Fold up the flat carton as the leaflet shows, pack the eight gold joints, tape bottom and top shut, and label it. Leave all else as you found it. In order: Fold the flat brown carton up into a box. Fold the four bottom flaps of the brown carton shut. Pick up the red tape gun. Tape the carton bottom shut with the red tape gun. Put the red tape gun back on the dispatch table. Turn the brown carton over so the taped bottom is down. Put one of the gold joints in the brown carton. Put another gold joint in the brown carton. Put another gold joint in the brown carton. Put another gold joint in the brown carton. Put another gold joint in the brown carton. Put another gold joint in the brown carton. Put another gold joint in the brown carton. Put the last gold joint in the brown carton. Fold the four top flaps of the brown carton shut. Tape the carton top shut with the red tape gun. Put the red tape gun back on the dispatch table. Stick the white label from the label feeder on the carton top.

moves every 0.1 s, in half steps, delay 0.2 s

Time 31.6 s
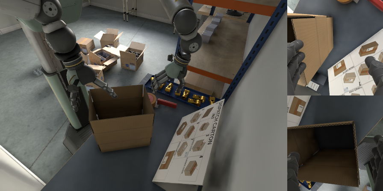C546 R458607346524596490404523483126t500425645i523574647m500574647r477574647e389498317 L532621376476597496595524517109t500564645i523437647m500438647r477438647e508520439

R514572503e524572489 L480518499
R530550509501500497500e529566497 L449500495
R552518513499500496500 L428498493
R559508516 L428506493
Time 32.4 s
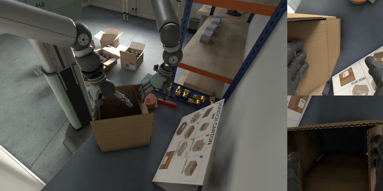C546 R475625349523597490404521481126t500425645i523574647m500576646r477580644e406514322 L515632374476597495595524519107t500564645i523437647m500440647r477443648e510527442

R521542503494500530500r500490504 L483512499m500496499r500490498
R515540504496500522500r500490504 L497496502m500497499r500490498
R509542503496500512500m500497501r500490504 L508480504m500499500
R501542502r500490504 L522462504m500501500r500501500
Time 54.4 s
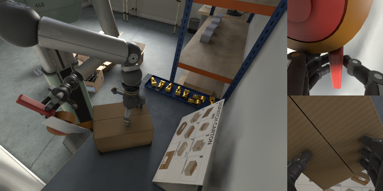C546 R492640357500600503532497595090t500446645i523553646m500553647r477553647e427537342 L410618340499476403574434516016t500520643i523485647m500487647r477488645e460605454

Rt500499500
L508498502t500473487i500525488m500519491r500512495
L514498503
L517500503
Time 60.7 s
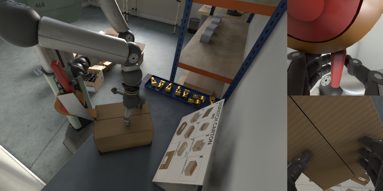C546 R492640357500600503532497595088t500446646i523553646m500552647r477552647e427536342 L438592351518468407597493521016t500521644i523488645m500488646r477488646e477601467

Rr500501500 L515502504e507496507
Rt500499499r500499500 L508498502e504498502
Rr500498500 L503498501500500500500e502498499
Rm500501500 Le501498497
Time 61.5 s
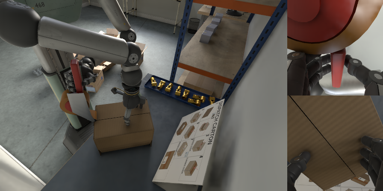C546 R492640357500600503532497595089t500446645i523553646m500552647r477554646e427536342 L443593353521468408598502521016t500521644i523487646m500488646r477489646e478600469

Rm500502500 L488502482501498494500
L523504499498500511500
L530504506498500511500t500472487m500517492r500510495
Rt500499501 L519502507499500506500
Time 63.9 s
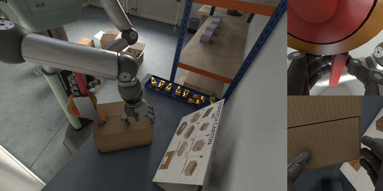C546 R500638342519597513597483485089t500447644i523553646m500553647r477553647e416547332 L452592348521468408598502521016t500522645i523489645m500488646r477488646e482597469

R493502490t500497501e483510489
Lt500470486i500521489m500515494r500512496
Rt500497501
L501500502
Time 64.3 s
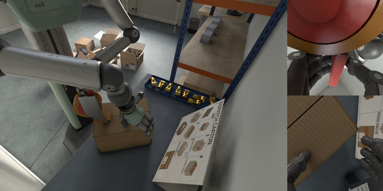C546 R499638338525596512589482459089t500447645i523553646m500553647r477553647e410549328 L454592349521468408598502521016t500522645i523490645m500488646r477487646e484597470

Rt500497500 L500502500
R494504499499506498500 L504504502
R486506490504534495500 L524504508499500506500
R480508480508556490500 L549502513499500510500e525484517
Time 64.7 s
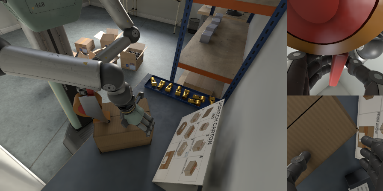C546 R499637338524596511589482458090t500446645i523553646m500553647r477553647e410549328 L454592349521468408598502521016t500522645i523490645m500488646r477487646e484597470

R483510485510540486500t500497500 L565500515499500510500
R491512494510514486500 L573500516499500510500
R494512499507500486500 L581500518498500511500
R497512502507496486500t500497500 L583500520498500511500i500520490r500513494
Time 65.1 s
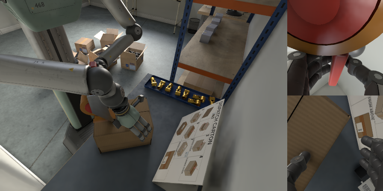C546 R497637335534594510572481434090t500446645i523553646m500553647r477553647e400554322 L465592351522468408597508521016t500522645i523490644m500488646r477487646e490592476

R497512502506496487500 L583502520498500508500e532472529
R497512502502498489500 L580502519499500506500e529470526
L576504517e525472527
Rt500498500 L576504517e521474524
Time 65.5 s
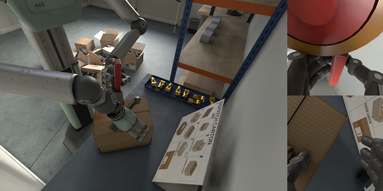C546 R496637334541590517572480434091t500445645i523553646m500553647r477553647e394557320 L483591355524468408597514521016t500522645i523490645m500488646r477487646e497586483

L576504517499500503500e520476523
L577504518501500504500e517478522
L579504517499500510500e514480522
L581506518498500516500e512482518
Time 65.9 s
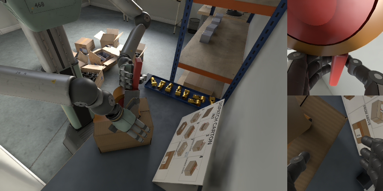C546 R496637334542589518572480433091t500445645i523553646m500553647r477553647e394557320 L501591359525468409596516521016t500522645i523489645m500488646r477488646e501580488

L593508520497500524500
Rt500499500 L604510522495500532500
L612514524493500543500
L620520526490500554500
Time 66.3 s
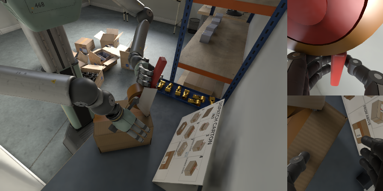C546 R496637334542589518572480433091t500445645i523553646m500553647r477553647e394557320 L518592363529469409593530520016t500521645i523488645m500488646r477488646e504577493

L619534527486498562500e498502504
R498512504497500495500 L612546524483498569500i500519491e495506496
Rt500500501 L597566520485500572500
L583580517485500572500
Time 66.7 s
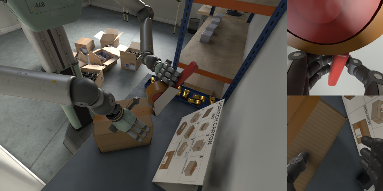C546 R496637334542589518572480434092t500444644i523553646m500553647r477553647e394557320 L547601369543478412567573514016t500522645i523490645m500489646r477487646e503577495

Rt500501501 L569592514485500572500
L553588511487500567500
L529554507492498542500t500469485i500517492m500514494
Rt500501501 L507516503498498516500
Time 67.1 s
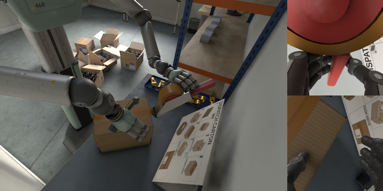C546 R496637334542589518572480434091t500444645i523553646m500553647r477553647e393557319 L564620373550492414523597504016t500523645i523491644m500489646r477487646e499583491

L498498501501500504500
hold
Rt500502501 L500496500499500503500
hold
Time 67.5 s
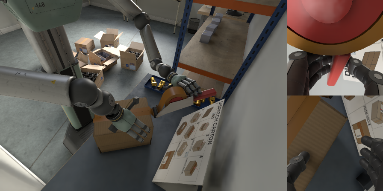C546 R496637335542589518572480434091t500445645i523553646m500553647r477553647e393557319 L565623373551494414517599503016t500523645i523491644m500489646r477487646e498584490

L498500501499500506500
L491516511497500514500
L484530520496500519500
L480526513497500517500
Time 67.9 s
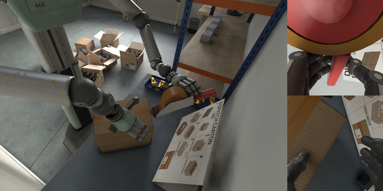C546 R496637335542589518572480434091t500445645i523553646m500553647r477553647e394557319 L564625374551496414512599502016t500523645i523491644m500489646r477487646e498584491

L479510502498500511500t500469484i500516492
L482504495
Lt500468484i500513494m500513495r500515494
L491498497
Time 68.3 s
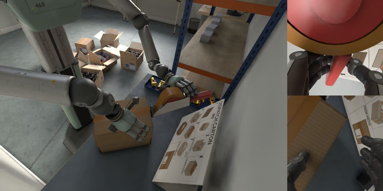C546 R496637335542589518572480434091t500445645i523553646m500553647r477553647e394557319 L561628376552498414506600501016t500523645i523493644m500489646r477486646e496586493

Rt500502501 Le506496494
hold
hold
L494508499i500511495r500516493
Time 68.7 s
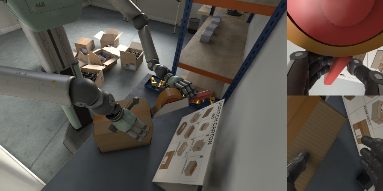C546 R496637335542589518572480434091t500445645i523553646m500553647r477553647e394557319 L561629376552498414506600501017t500523645i523494644m500489646r477485646e497585492

L494520499
Rt500503500 L493524497
L493524497
L493524497
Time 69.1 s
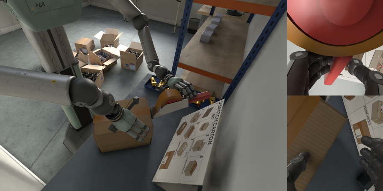C546 R496637335542589518572480434091t500445645i523553646m500553647r477553647e394557319 L561632376552498414506600501017t500523645i523493644m500489646r477486645e495587490

L496520498499502503500
L513496501501500494500
R500508500t500502501 L527466504503500483500
R501492502494500499500 L519424504508500468500
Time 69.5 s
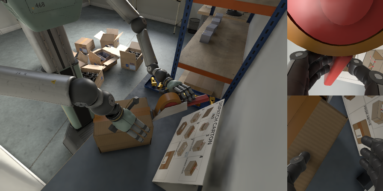C546 R496637335542589518572480434090t500445644i523553646m500553647r477553647e393557319 L561636376551497414507600501016t500523645i523493644m500489646r477486645e494589487

R499474503492502503500 L497390499511500455500e540454531
R501456504491502504500t500500501 L466360496510500443500t500467483i500511496m500512495e544442541
R497450502492502506500t500499500 L440344492512502435500e540438543
R497450502494502506500 L412334486513502426500e535436539
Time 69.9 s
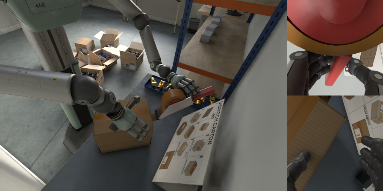C546 R497633335539591514572479434089t500447645i523553646m500553647r477553647e395554319 L562614375549487414541591509016t500523645i523493644m500489646r477486645e501580494

R496456501494502506500 L402344483513500429500e529442526
R496472501 L432402485508500454500
Rt500499500 L474466493
Li500514493m500514494
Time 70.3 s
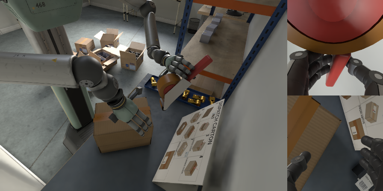C546 R497624335536593510572479434089t500446645i523553646m500553647r477553647e398549319 L546585373540475412577562517016t500522645i523491645m500489646r477486645e507567502

R500500500
L496500505499500503500
L491526530509502511500
R494496502500500500500 L484554556519502518500
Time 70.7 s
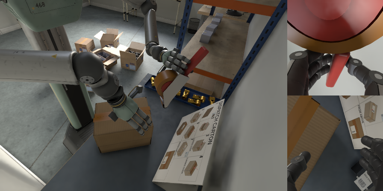C546 R497624335536593510572479434090t500446645i523553646m500553647r477553647e398549319 L545584372539475411578560518016t500522645i523491645m500488646r477486645e507567502

L484566570523502523500
L484566570523502523500
L485570568524502522500
L485572568524500522500
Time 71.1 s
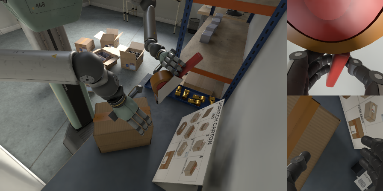C546 R496624335536593510572479434090t500445645i523553646m500553647r477553647e398549319 L543596384540492409570566525016t500522645i523491645m500488646r477486645e505562515

R497500499 L487570567523500523500
L485566565524500525500
L484566566525498524500e495470529
L483568569524496522500e495474525
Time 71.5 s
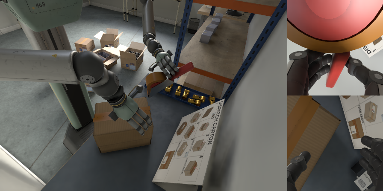C546 R497624335536593510572479434090t500445645i523553646m500553647r477553647e398549319 L541613399539515409559572537016t500522645i523491645m500488646r477486645e503556525

L485568568524496522500e494478521
L485568565524498522500
L487568567525496524500
L487568567524496522500
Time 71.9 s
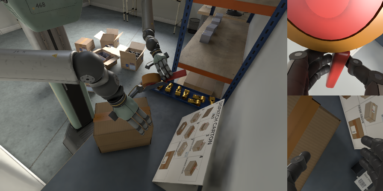C546 R497624335536593510572479434090t500445645i523553646m500553647r477553647e398549319 L537632416536540416544572554016t500522645i523491645m500488646r477486645e501550531

L487568567524494522500
L485568558527494523500
L495560511538498518500
L505556463549500513500
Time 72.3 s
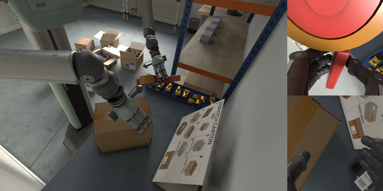C546 R497624335536593510572479434090t500445645i523553646m500553647r477553647e398549319 L535646429532558425532568566016t500522645i523491645m500488646r477486645e500548534

L507556442554500512500
L508560447555500511500
L507562457554500512500
L506560465551500512500e530536353
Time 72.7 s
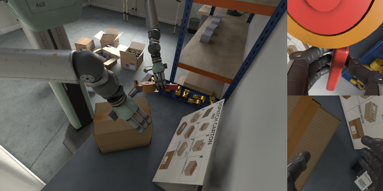C546 R497624335536593510572480434090t500445645i523553646m500553647r477553647e398549319 L536663422525586456525539589016t500522644i523490646m500488646r477486645e508556515

L501562473548502511500e515536346
L500560478542502508500e499536357
L498552489523500506500i500518492m500516493r500515495e489534404
L497540495509500503500e487524448
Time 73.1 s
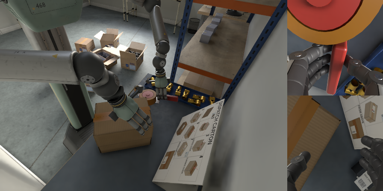C546 R497624335536593510572479434090t500445645i523553646m500553647r477553647e398549319 L538676417518597484524511596016t500521644i523489646m500487647r477486645e511564486

L495520503e493514478
Le498506489
hold
L494500502500500500500
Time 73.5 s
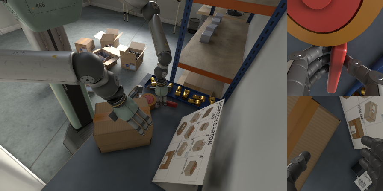C546 R497624335536593510572479434090t500445645i523553646m500553647r477553647e398549319 L538683416516598491523505597016t500521644i523489646m500487647r477486646e510567480

L496502501501500497500t500477490i500514495m500512495r500512496
R497498499 Lt500492497i500505498m500504498r500504498
Lt500501500i500499500m500499500r500499500
hold
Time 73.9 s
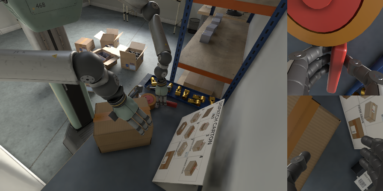C546 R497624335536593510572479434090t500445645i523553646m500553647r477553647e398549319 L538684416517598492523504597016t500521644i523489646m500487647r477486646e510567480

Li500499500m500499500r500499500
Lt500500499i500499500m500499500r500499500
L497498502t500502500i500497500m500497500r500497500
Lt500507500i500491500m500491500r500491500
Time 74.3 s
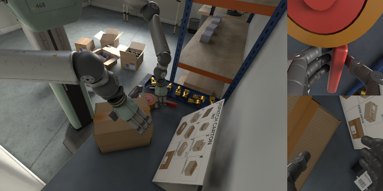C546 R497624335536593510572479434090t500445645i523553646m500553647r477553647e398549319 L538684416517598492523504597021t500524644i523487646m500485647r477484646e510567480

Lt500511500i500485500m500486500r500488500
Lt500513501i500483500m500485500r500487501
Lt500509501m500489500r500490501
Lt500505501r500494500
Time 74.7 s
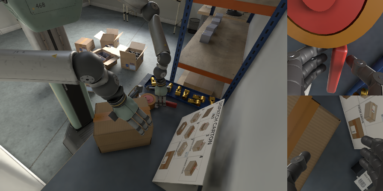C546 R497624335536593510572479434090t500445645i523553646m500553647r477553647e398549319 L537684416517598492523504597046t500534645i523471647m500471647r477471647e510567480

Lt500501500
Lt500499500
Lt500498500
hold
L497496499
L497484499
L498470501
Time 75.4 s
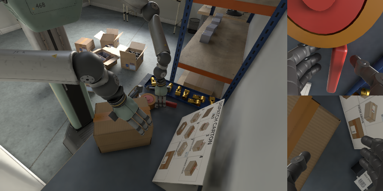C546 R497624335536593510572479434090t500445645i523553646m500553647r477553647e398549319 L537684416517598492523504597051t500535645i523467646m500467647r477467646e510567480

L498456501
L498446501
L498434501
L497432499
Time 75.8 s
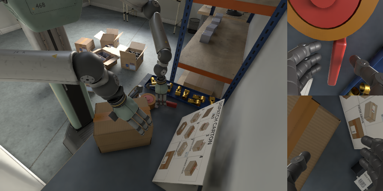C546 R497624335536593510572479434090t500445645i523553646m500553647r477553647e398549319 L538675416517598491523504597050t500535645i523467646m500467647r477467646e512563484

L497456502
hold
hold
hold
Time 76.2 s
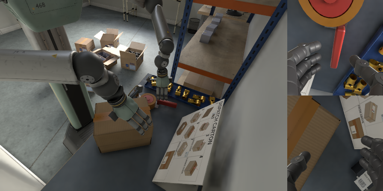C546 R497624335536593510572479434090t500445645i523553646m500553647r477553647e398549319 L537666416517598491524504597050t500535645i523467646m500467647r477467646e514559487

L497498499
hold
L496496498
hold
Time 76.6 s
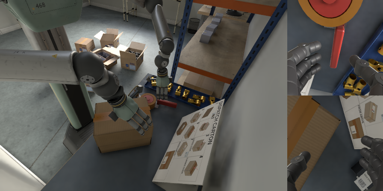C546 R497624335536593510572479434090t500445645i523553646m500553647r477553647e398549319 L538666416517598491523504597050t500535645i523467646m500467647r477467646e514559487

hold
hold
L522476529e507478517
L543454558
L553446568
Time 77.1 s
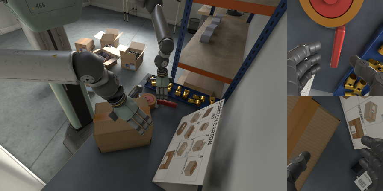C546 R497624335536593510572480434090t500445645i523553646m500553647r477553647e398549319 L539664418517598492524504597050t500535645i523467646m500467647r477467646e514557488

L546452563
L528468539
hold
hold
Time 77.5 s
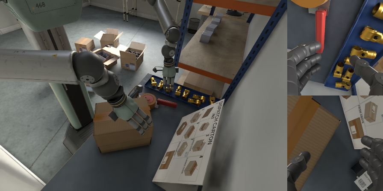C546 R497624335536593510572479434090t500445645i523553646m500553647r477553647e398549319 L549655430517598491523504597050t500535645i523467646m500467647r477467646e515550500

hold
B500500499
B501502492
B502507479
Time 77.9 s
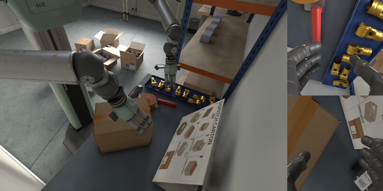C546 R497624334536593510572480434090t500445645i523553646m500553647r477553647e398549319 L549655430517598491524504597050t500535645i523467646m500467647r477467646e515550499

B504512464
B505516451
B507518441
B508520434
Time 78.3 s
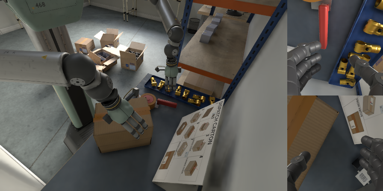C546 R490624328537593507566479428090t500445645i523553646m500553647r477553647e389549321 L550654419517598490531504595050t500535645i523467646m500467647r477467646e524550488

B509522429
B508523428
B507521434
B507518440
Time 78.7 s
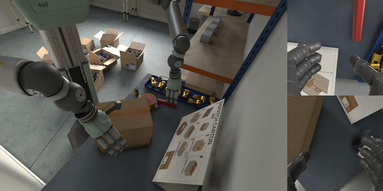C546 R472624312537593499550479416090t500445645i523553646m500553647r477553647e371549326 L549655389514598487550504586050t500535645i523467646m500467647r477467646e538550462

B506515449
B504512460
B503508474
B501504488
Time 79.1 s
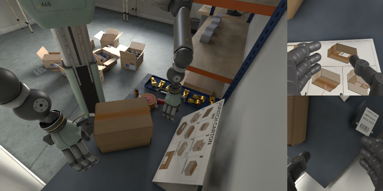C546 R453624302537593493534480408090t500445645i523553646m500553647r477553647e358549333 L543655363511598485565504576050t500535645i523467646m500467647r477467646e544550440

hold
hold
hold
hold
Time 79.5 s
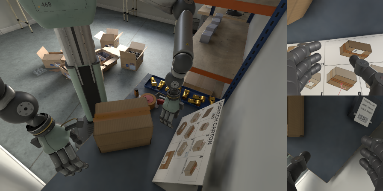C546 R451624301536593492532479407090t500445645i523553646m500553647r477553647e356549334 L542654360511598484567504574050t500535645i523467646m500467647r477467646e545550437

hold
hold
hold
hold
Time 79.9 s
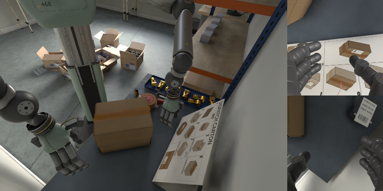C546 R451624301536593492532479407090t500445645i523553646m500553647r477553647e356549334 L542655360511598484567504574050t500535645i523467646m500467647r477467646e545550437

hold
R493544529512492471500t500503500i500496500m500497500r500497500 L501504497488498518500
R486590555522484442500t500506500i500493500m500494500r500494500 L504512492475494538500
R471600565520484429500t500510500i500490500m500491500r500491500 L506512494468492543500
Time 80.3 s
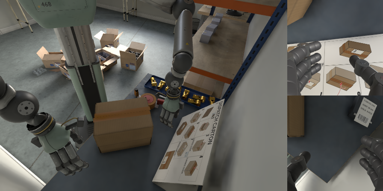C546 R452624302540592493532479408090t500446645i523553646m500553647r477553647e351553336 L542655360509598483567507574050t500535645i523467646m500467647r477467646e546551440

R464588569513490422500t500510500i500489500m500489500r500489500 L504510495463492539500
R455582578503498421500i500488500m500488500r500489500 L503512498461490535500
R447570583492506426500t500506500i500490500m500488500r500488500e415590604 L502512499459488532500
R437556590471514438500t500506500i500495500m500495500r500495500e418572612 L499514498453488527500
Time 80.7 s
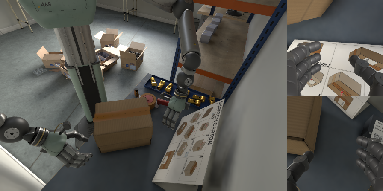C546 R446645316579560510530476408071t500455645i523542646m500543647r477543647e327576352 L543658358483590460555543572050t500535645i523467646m500467647r477467646e547554453

R429542592452520453500t500507500i500496500m500496500r500495500 L494516499449488522500
R435522579438520476500t500504499i500498500 L488514503448490513500
R445510565428518497500t500505499m500498500 L484512506447490504500
R460502548426512511500t500503500i500499500 L482512505447492492500
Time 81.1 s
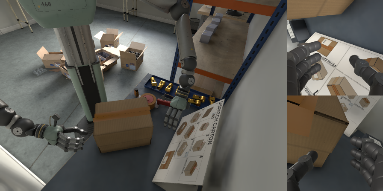C546 R432655336597523488504440420055t500461645i523534646m500534647r477534647e311588375 L542661356474563427539576552050t500535645i523467646m500467647r477467646e545561463

R473500535428508521500t500507499i500496499m500496499r500496499 L480512506449496481500
R481498525428506526500t500502500i500499500m500499500r500500499 L477512508455504472500
R487498520431502529500r500501500 L479506509461508466500
R492500517432500531500 L481504510463512462500e468548488
